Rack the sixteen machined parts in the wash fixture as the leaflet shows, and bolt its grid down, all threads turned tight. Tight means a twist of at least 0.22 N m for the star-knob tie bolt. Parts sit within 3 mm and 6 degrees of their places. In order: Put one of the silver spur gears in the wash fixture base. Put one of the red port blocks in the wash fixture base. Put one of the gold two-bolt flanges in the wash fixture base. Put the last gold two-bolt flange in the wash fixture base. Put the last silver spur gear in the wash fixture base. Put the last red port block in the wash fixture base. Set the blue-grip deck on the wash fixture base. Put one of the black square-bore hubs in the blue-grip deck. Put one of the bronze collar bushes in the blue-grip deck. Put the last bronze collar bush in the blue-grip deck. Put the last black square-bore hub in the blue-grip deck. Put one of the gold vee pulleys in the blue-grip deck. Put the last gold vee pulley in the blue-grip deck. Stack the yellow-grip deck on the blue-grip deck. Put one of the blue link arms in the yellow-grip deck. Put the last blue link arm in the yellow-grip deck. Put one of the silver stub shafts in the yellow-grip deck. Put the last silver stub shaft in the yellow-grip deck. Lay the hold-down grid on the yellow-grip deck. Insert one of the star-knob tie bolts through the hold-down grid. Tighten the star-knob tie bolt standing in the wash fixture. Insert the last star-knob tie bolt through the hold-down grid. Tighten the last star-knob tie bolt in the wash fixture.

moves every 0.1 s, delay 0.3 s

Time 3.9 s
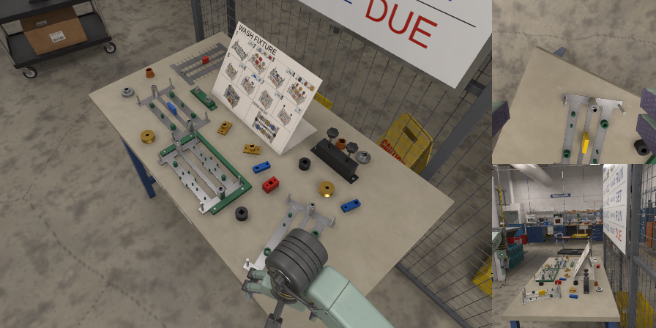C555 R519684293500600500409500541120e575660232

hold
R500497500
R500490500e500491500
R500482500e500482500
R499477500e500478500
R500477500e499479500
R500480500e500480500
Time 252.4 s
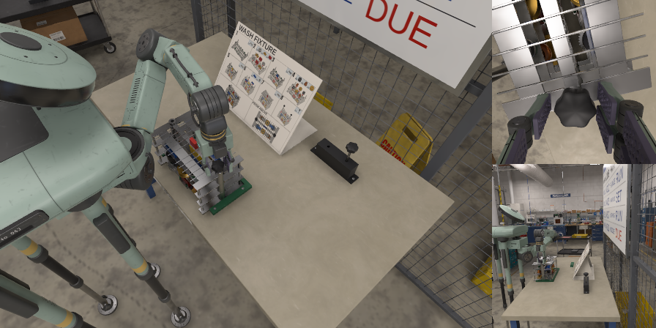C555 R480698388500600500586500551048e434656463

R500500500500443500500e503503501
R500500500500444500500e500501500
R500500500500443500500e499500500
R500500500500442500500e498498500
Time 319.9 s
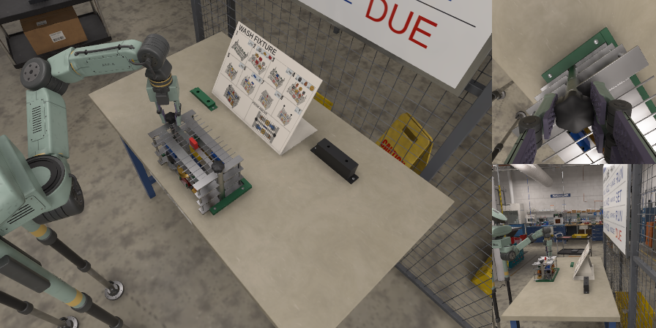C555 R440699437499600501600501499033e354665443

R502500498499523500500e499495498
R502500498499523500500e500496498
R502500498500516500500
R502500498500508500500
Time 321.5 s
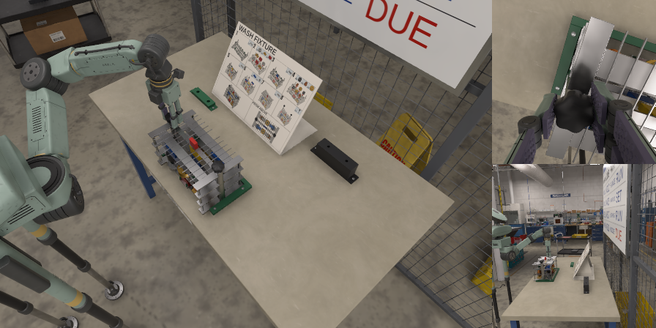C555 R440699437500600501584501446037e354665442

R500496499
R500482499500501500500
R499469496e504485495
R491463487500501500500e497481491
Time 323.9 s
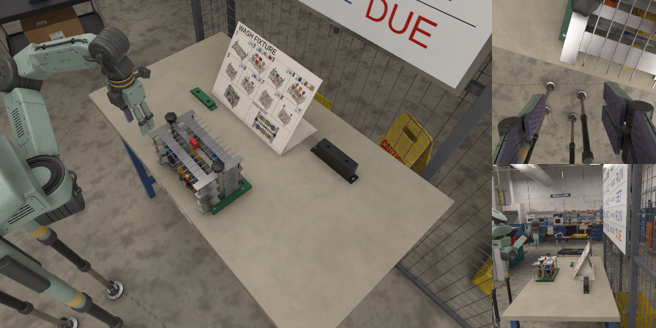C555 R422681416500600500583500445059e342657434

done
